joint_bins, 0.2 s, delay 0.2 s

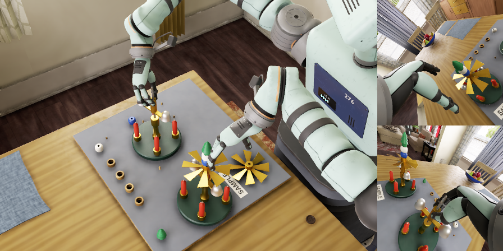R joints 94 98 -83 105 148 -55 -2, 513 -291 192, -18 30 -94, 82 58 3, 10, tips 13 26 104, 20 49 106, 5 50 105. L joints 118 48 -70 118 115 -117 134, 467 16 273, 0 0 -100, -100 0 0, 81, tips 13 10 103, 18 -89 104, 3 -90 105. Torso joints 159. Camera 827 470 1049, -32 -56 -76, -87 49 0

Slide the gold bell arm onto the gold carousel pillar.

125 127 128 127 127 131 125 0 128 128 128 128 128 128 128 128 128 128 128 128 128 128 128 128 255 128 128 128 128 128 128 128 128 128 128
